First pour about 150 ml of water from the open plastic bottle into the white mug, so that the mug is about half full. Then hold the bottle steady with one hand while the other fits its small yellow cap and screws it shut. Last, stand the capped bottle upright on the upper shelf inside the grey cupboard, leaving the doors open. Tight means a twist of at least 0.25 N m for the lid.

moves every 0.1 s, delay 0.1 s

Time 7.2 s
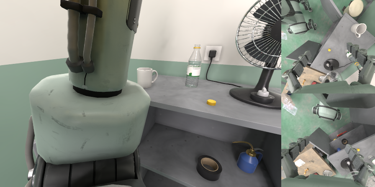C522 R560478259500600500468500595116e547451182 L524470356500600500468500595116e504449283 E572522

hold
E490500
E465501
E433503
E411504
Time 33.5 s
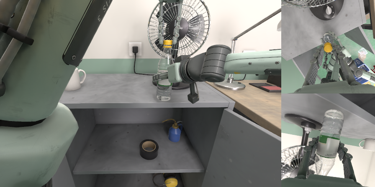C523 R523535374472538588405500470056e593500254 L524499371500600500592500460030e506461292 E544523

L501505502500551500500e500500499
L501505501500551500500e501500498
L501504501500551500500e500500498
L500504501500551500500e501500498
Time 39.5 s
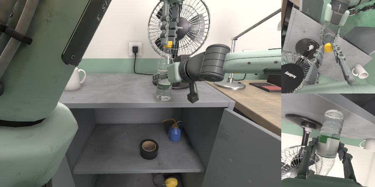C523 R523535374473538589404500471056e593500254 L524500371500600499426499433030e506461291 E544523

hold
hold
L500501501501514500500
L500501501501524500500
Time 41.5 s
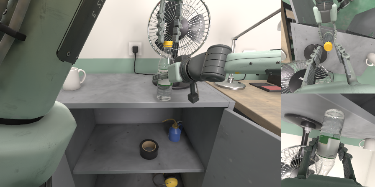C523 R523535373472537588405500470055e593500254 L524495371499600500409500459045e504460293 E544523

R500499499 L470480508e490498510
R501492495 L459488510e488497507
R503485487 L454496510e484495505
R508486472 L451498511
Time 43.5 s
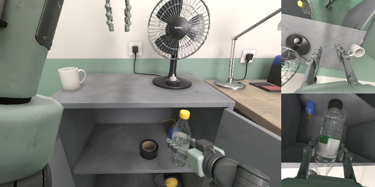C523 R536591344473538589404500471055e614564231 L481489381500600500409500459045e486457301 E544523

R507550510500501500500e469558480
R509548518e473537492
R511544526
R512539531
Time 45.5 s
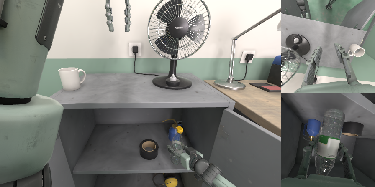C523 R548634383474537589404500472055e586582250 L481489381500600500409500459045e486457301 E544523

R501511505
R500509501
R500507500
R500505500
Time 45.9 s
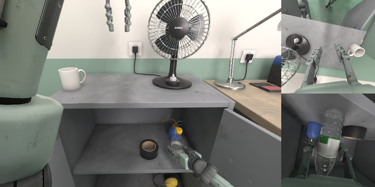C523 R548639386474537589404500472055e580581255 L481489381500600500409500459045e486457301 E544523

R500503500
R500502500
hold
hold
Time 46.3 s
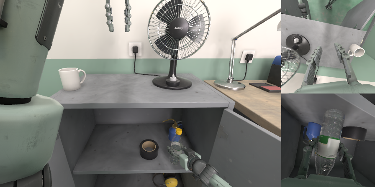C523 R548640386474537589404500472055e579581256 L481489381500600500409500459045e486457301 E544523

R501503499500501500536
hold
R501503500499500500500
hold
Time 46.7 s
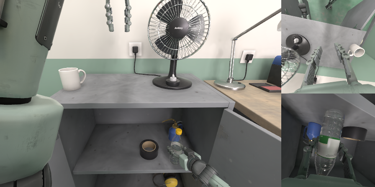C523 R548640386475537589404500473055e579582256 L481489381500600500409500459045e486457301 E544523

hold
hold
hold
hold
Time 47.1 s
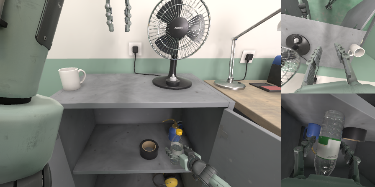C523 R548640386475538589404500473090e579581256 L481489381500600500409500459045e486457301 E544523

hold
hold
R501498495
R503493487
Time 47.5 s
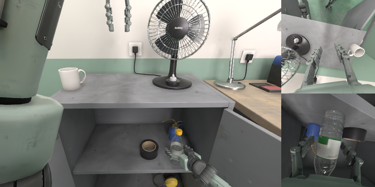C523 R548640386475538589404500473092e579581256 L481489381500600500409500459045e486457301 E544523

R506488478
R509483469
R510480464
R511478461
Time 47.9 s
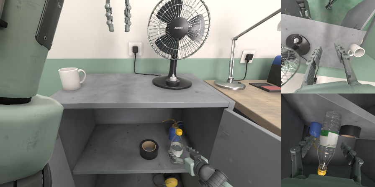C523 R552634375475538589404500473092e589585245 L481489381500600500409500459045e486457301 E544523

R510479461
R510481463
R508485469
R506489478
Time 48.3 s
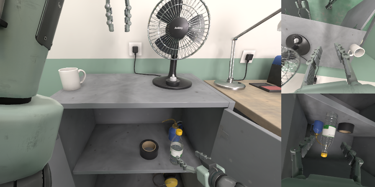C523 R556625358475538589404500473092e602587228 L481489381500600500409500459045e486457301 E544523

R503494487
R501498495
hold
hold
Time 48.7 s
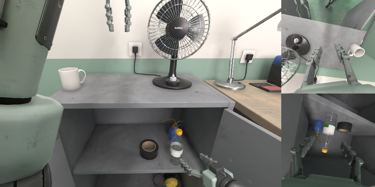C523 R558623353475538589404500473092e606586221 L481489381500600500409500459045e486457301 E544523

hold
hold
hold
hold
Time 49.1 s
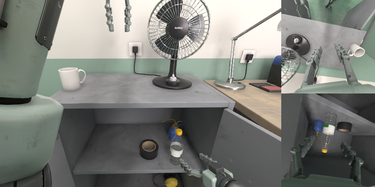C523 R558623354475538589404500473092e606586222 L481489381500600500409500459045e486457301 E544523

hold
hold
hold
hold
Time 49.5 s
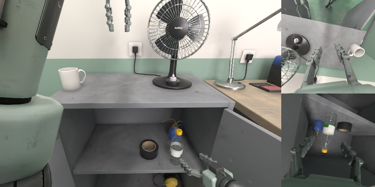C523 R558623354475538589404500473092e606586222 L481489381500600500409500459045e486457301 E544523

hold
hold
hold
hold
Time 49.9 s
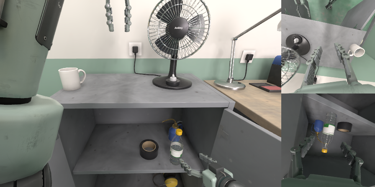C523 R558623354475538589404500473092e606586222 L481489381500600500409500459045e486457301 E544523

hold
hold
hold
hold
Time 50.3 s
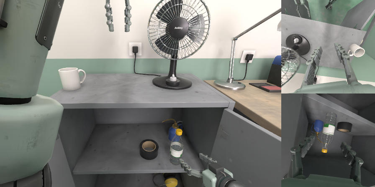C523 R558623354475538589404500473092e606586222 L481489381500600500409500459045e486457301 E544523

done
